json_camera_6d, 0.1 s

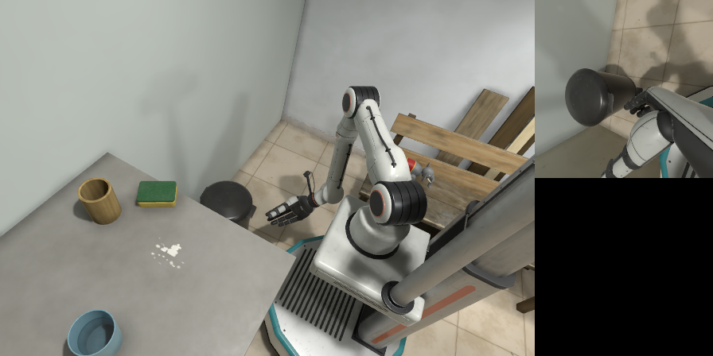R 16 165 1421, -90 43 -10, -5 12 99, 136, tips 21 -16 175, 30 149 177, 6 149 178, -18 150 173, -40 147 146. Camera 1654, 12 -61 -78
{"arm": {"position": [0.016, 0.165, 1.421], "rotation": [-0.435, -0.896, 0.089, -0.049, 0.122, 0.991], "gripper": 0.136, "thumb": [0.021, -0.016, 0.175], "index": [0.030, 0.149, 0.177], "middle": [0.006, 0.149, 0.178], "ring": [-0.018, 0.150, 0.173], "little": [-0.040, 0.147, 0.146]}}

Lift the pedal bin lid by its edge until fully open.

{"arm": {"position": [0.012, 0.177, 1.429], "rotation": [-0.416, -0.902, 0.119, -0.021, 0.140, 0.990], "gripper": 0.136, "thumb": [0.021, -0.015, 0.175], "index": [0.030, 0.148, 0.177], "middle": [0.006, 0.149, 0.178], "ring": [-0.018, 0.150, 0.173], "little": [-0.040, 0.147, 0.146]}}
